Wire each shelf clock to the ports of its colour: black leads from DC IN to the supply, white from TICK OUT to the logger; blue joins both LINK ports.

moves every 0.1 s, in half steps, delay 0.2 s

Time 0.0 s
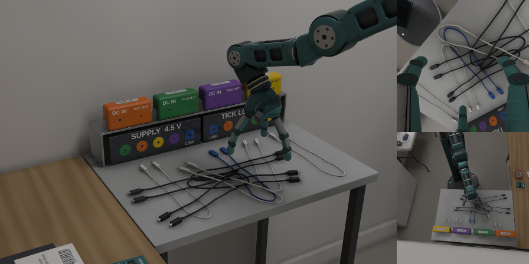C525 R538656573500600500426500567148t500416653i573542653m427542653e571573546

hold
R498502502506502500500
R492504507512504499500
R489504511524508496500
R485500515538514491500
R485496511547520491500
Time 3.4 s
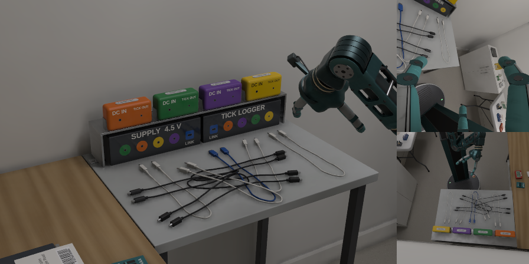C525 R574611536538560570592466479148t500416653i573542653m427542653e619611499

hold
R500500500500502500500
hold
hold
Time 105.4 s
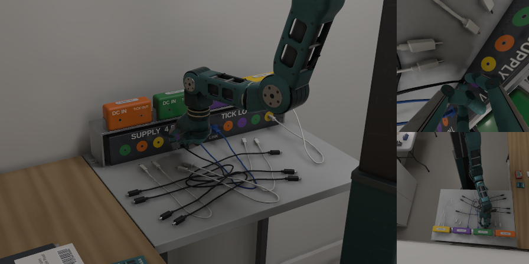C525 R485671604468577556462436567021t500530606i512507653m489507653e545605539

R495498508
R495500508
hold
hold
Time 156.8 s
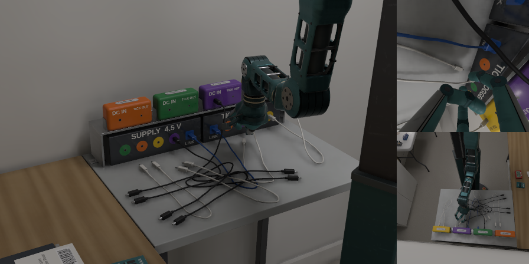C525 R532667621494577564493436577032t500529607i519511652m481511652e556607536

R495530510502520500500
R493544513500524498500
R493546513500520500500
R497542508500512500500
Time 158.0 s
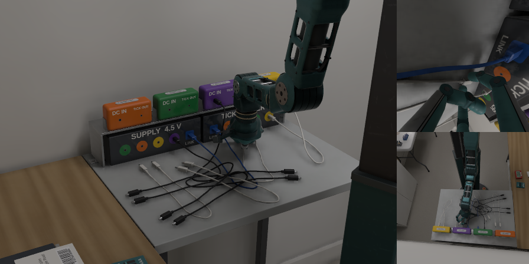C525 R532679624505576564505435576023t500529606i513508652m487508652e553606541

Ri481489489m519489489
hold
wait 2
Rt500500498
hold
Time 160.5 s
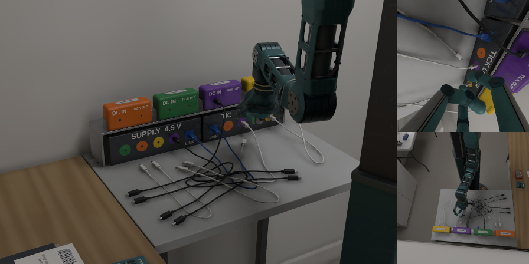C525 R538656616492577563493436577028t500529606i516509652m483510652e559607530

hold
hold
R507488485500504500500
R512476471500508500500t500500501
R513480461500520498500
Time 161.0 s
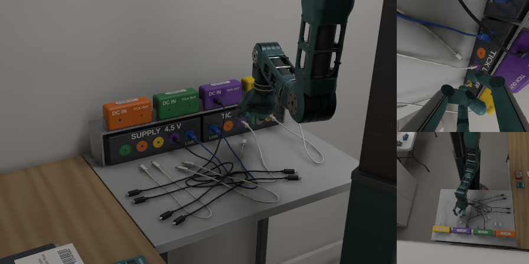C525 R538656616492577563493436577029t500529605i517510652m483510652e559607529

R506498464500530498500
R489534491502536498500
R472564526502534498500
R461566551500524500500
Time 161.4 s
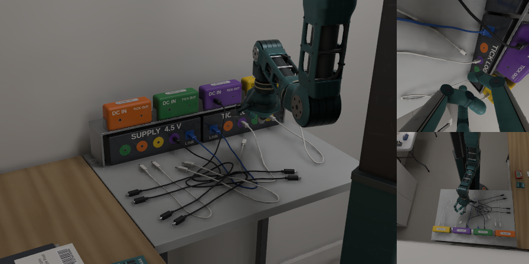C525 R540654609504577564505436577029t500529606i517510652m483510652e560607525

R462550557500516500500
R469528550
R478512536
R489502519
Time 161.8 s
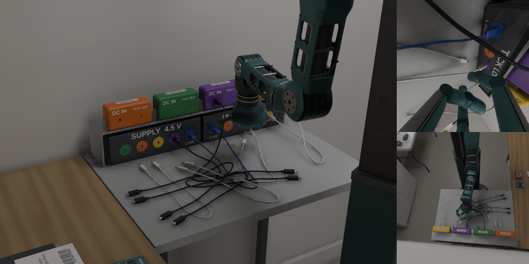C525 R533666619515576563517435574029t500529606i517510652m483510652e555606537

R496500506
hold
hold
hold
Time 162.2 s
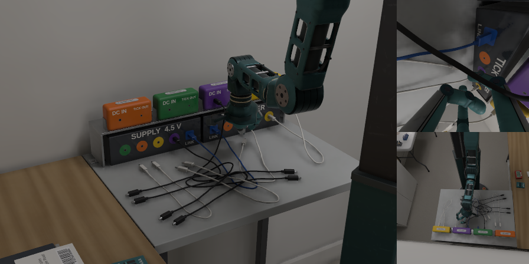C525 R531667623515576563517435574029t500529606i517510652m483510652e553606540

hold
R500500498
hold
hold
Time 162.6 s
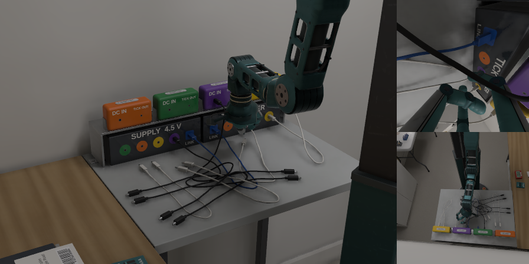C525 R531667623515576563517435574029t500529606i517510652m483510652e553606540

hold
R500520500
R500538500498498500500
R500546498
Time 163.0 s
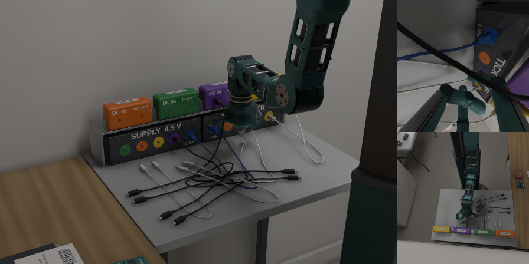C525 R531667623515576563517435574029t500529606i517510652m483510652e553606540

R498544500
R498538498
R500530500
R500516500
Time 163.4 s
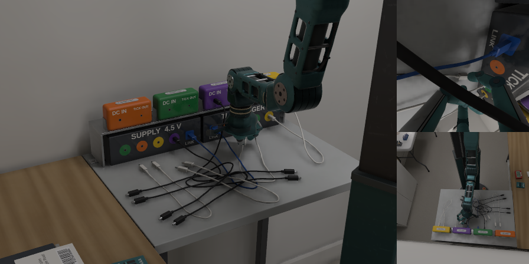C525 R531677622514577562516436575029t500529606i517510652m483510652e553606541

R500506500
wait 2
Ri495497500m509495500
Ri484491494m516491494
Ri483490493m517490493
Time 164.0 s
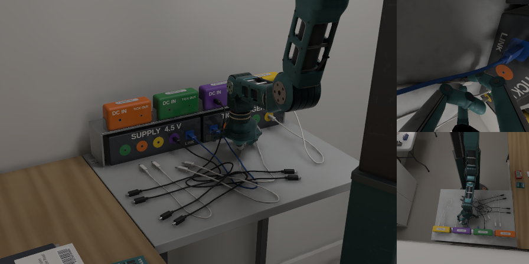C525 R531680622514577562517436575029t500529606i517510652m483510652e552605542

Ri483490492m517490491
Ri482490489
hold
Ri482490488
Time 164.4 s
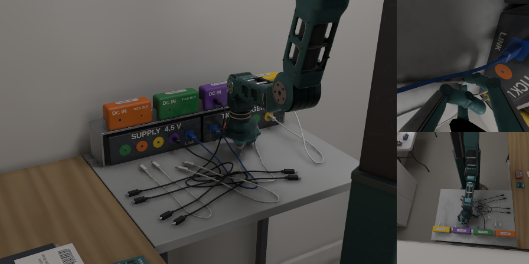C525 R531679623514577563517436575020t500529606i511506652m488507652e552605542

Ri482490489
Rt500500499
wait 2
R505486488500498502500
R510466475
R518440465
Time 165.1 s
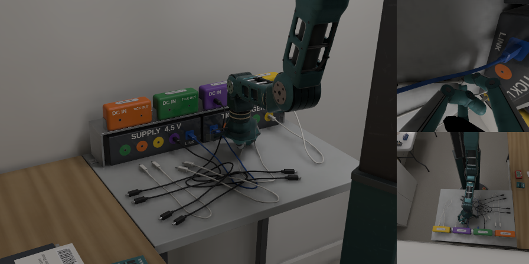C525 R531679623514577563517436575020t500529605i510506651m488507652e552605542

R525424460500496502500
R530418462500484502500
R526422470500470500500
R519436487502458498500
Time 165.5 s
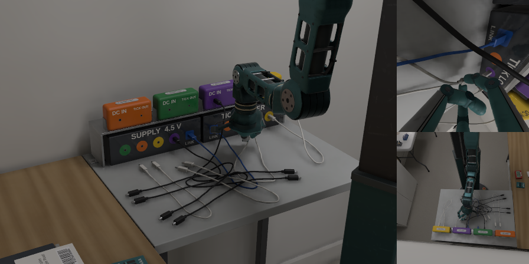C525 R535666615511577563516436575020t500529606i510506651m487507653e558607530

R510448501502450498500
R505456512500446498500
R501458516500446498500
R494462530500450498500
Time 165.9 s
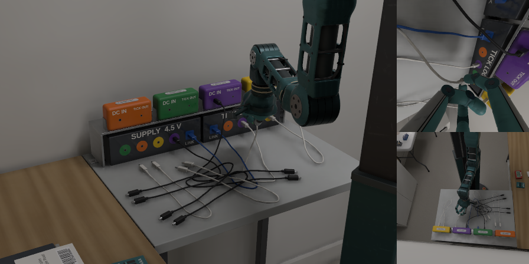C525 R537653613491577564491436576020t500529605i510506651m487507653e559607527

R485472543500458498500
R476486554500470500500
R470496554500484500500
R469502548500492498500
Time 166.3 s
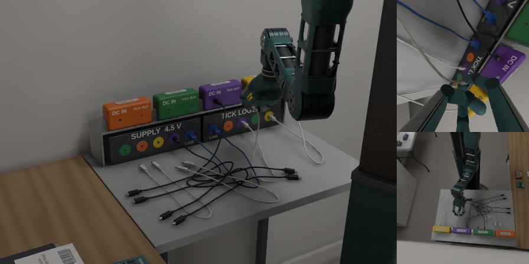C525 R535647619471577557466436569020t500529605i510506651m487507653e558607537

R474504536
R487504519
R496500506
hold
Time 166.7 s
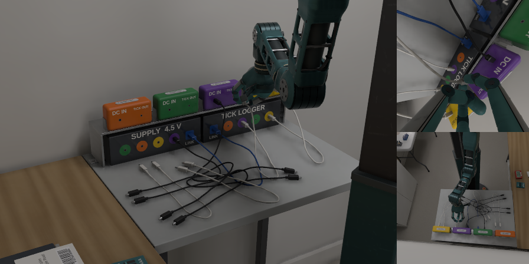C525 R530647628468577555462437567020t500529606i510506651m487507653e556605545

hold
hold
hold
hold
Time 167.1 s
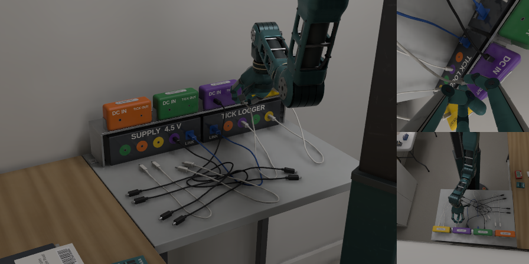C525 R529647629468577555462436567020t500529605i510506651m487507653e555605546

R496500502500504500500
R494498502500510500500
R492496503498514500500
R494496502498514498500
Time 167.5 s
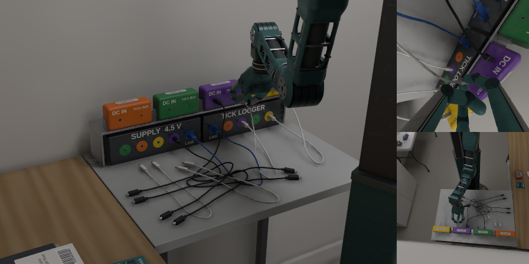C525 R529647629470577556463436568020t500529606i510506651m487507653e555605546

R494498506498508498500
R494500506
hold
R500500502
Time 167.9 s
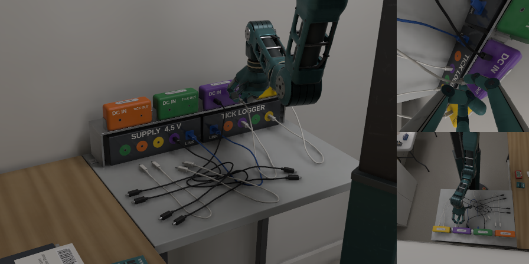C525 R528647630475578557468438571020t500529605i510506651m487507653e554604547

hold
hold
R498500502
R496500506
R495500508
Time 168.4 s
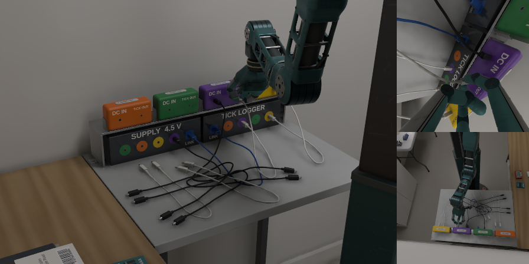C525 R528647630475578557468438571020t500529605i510506651m487507653e554604548

R495500508
R495498508
R493498513
R491500515
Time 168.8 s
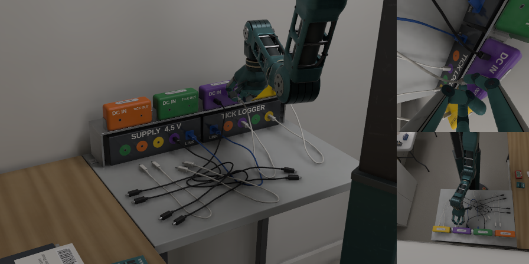C525 R527647632475578557468438572020t500529605i509505651m487507653e553604549

R491500517
R491500517
R491500517
hold
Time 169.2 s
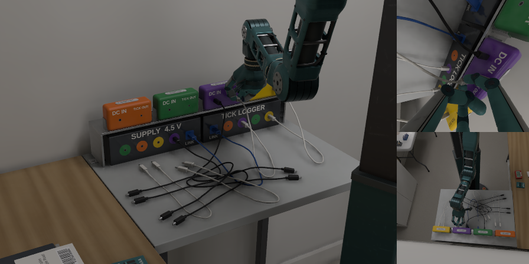C525 R526647633475579557468438572020t500529605i509505651m487507653e553603551

hold
hold
hold
hold
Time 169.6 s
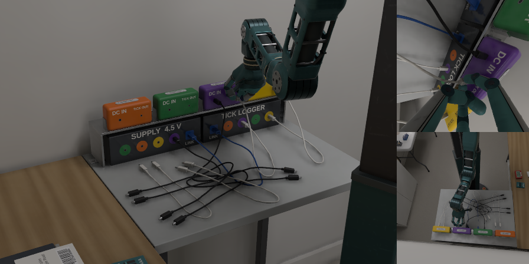C525 R526646634475579556468438572019t500529606i509505651m487507653e552603552

R500500502
R502500496
R502500496
hold
R502500498
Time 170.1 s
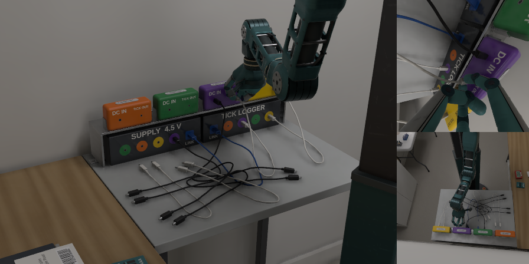C525 R526646633475578557468438571020t500529605i509505651m487507653e553603551

hold
Rt500500501i500500498m498501499
Ri510506499m489506500
Rm490506499
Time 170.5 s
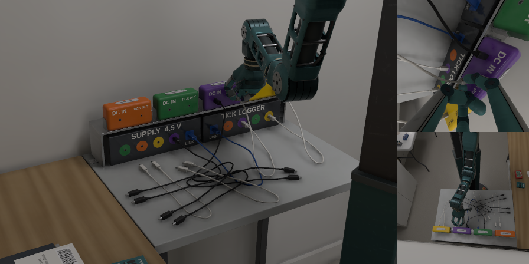C525 R526647633474578557468438571020t500529606i510506651m487508653e553603551

Rt500500499i510506498m488507499
Ri507504501m498501500
Ri502501502m503498501
Rt500500501i499500503m505497501
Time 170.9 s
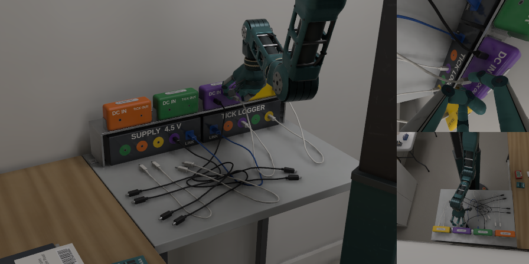C525 R526646633475578557468438571037t500529605i520512650m476514652e553603551

hold
hold
hold
R511494479502500502500i499499500
R523488458504500502500
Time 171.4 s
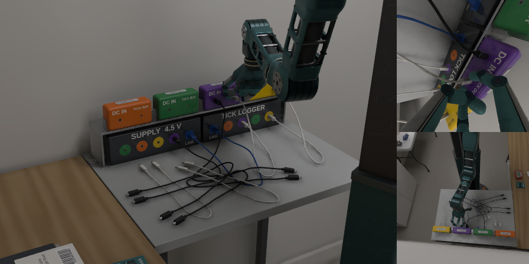C525 R526647633475578557468438571033t500529606i520511652m481511653e553603551

R532490436506498502500
R531494422506496502500
R528506406504492502500
R517516399502486502500
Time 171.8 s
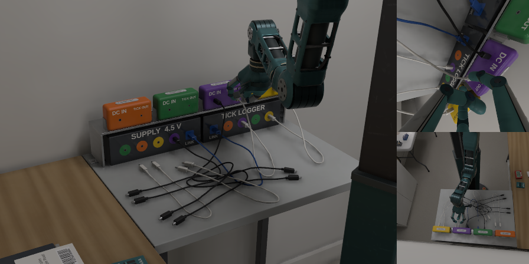C525 R531645624473576559468435569032t500529606i519511652m481511653e557607537

R487528403502480500500
R456536419500476500500
R426540443498474500500
R408542466498474500500
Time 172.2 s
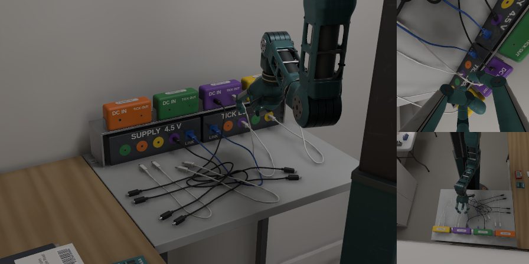C525 R531649604466575557461434564032t500529606i519511652m481511653e562607519

R398544477498472498500
R398544477498472498500
R406544468498474500500
R419544459498478500500
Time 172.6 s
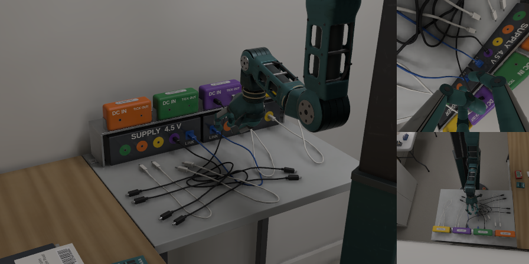C525 R512657596457576549449435556032t500529606i519511652m481511653e562607522

R441538460498484500500
R462526469498490500500
R481514483
hold
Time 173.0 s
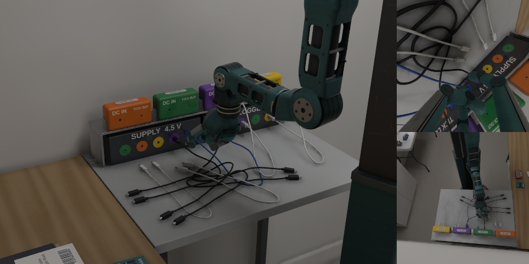C525 R496666588451576542442435549032t500529606i519511652m481511653e560607525

hold
hold
hold
R498514502493496492500
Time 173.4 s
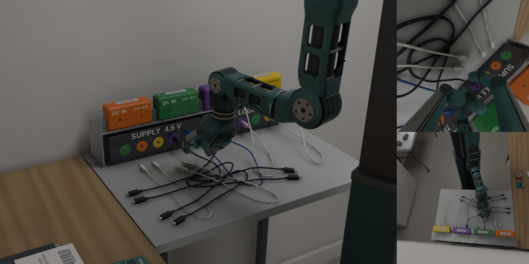C525 R495667587450577541441436549032t500529606i519511652m481511653e560607525

R494528506489492485500
R493540509487492483500
R492544507489492487500
R496542502
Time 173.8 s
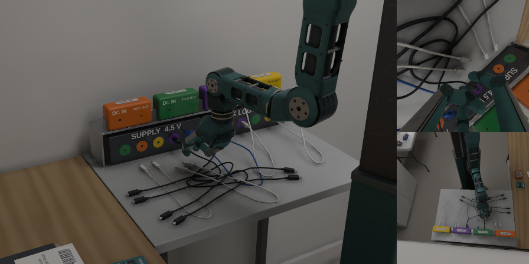C525 R494671587454581535435442550032t500529606i519511652m481511653e555607530

R500532500498498496500
R502518498
hold
hold
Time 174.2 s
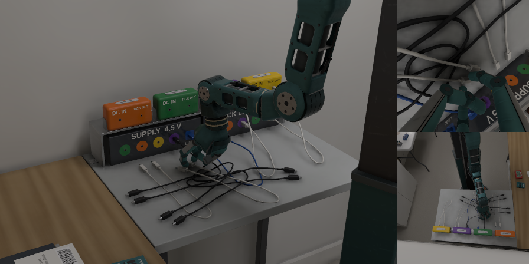C525 R494679588457585531431447550032t500529607i519511652m481511653e552607533

Ri501500500
hold
Ri492495500m509495499
R500500500i484491495m517490494
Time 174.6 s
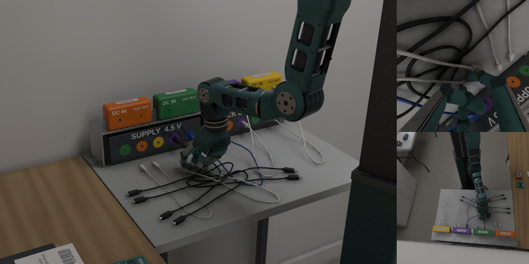C525 R494679588458585531431448550032t500529606i519511652m481511653e552607533

Ri484491494m517490493
Ri482489490m518489490
Ri480489488m519489488
Ri480489487m519489487
